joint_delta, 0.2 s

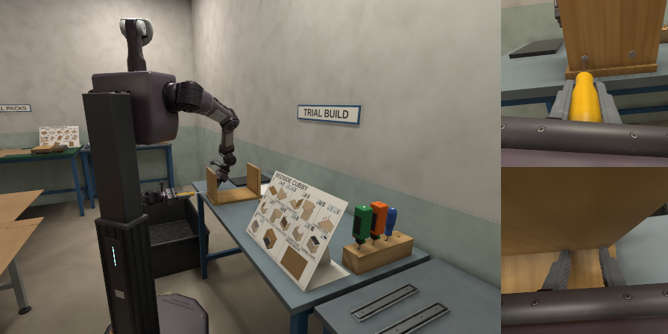R joints 72 9 -128 43 -46 46 4, 492 -79 46, -36 38 -85, 73 68 0, 36. L joints 21 26 -110 59 65 18 -131, 386 31 37, 70 -71 -4, -71 -68 -19, 27. Torso joints 879. Base. Camera -808 -802 556, 91 34 -24, 35 -94 0

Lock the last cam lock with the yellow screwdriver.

R494492496489502518497500 L502498500500501501492473 B500500500
